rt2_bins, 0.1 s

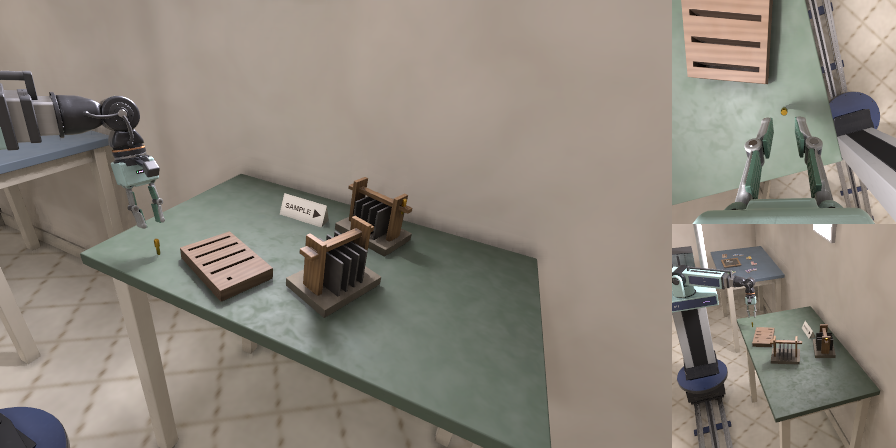R 323 421 932, 25 -7 -97, -26 -97 0, 28. Base. Camera 969 -71 1370, -32 81 -50, 90 42 9

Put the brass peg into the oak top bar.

0 128 128 122 128 128 128 181 128 128 128
